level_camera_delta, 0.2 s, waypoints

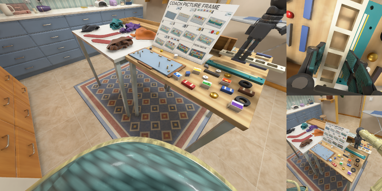R 551 242 523, 0 100 0, -73 0 -68, 51. Base. Camera 1135, 0 74 67, 100 0 0

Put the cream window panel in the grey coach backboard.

R475476463499500500490 B500500500
